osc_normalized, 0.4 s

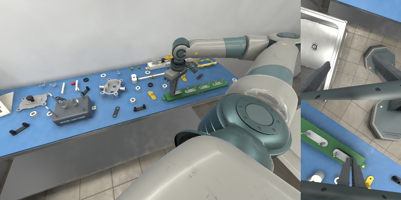R 369 -488 42, 0 0 -100, 1 100 0, 7. L 451 474 307, 0 0 -100, 0 -100 0, 128. Base. Head -44 49. Camera 108 -55 546, 46 -45 -76, -70 -72 0

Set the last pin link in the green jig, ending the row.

[-0.003, -0.001, -0.019, 0.000, 0.000, 0.000, 1.00, 0.000, 0.000, 0.000, 0.000, 0.000, 0.000, -1.00, 0.000, 0.000, 0.000, 0.000, 0.000]
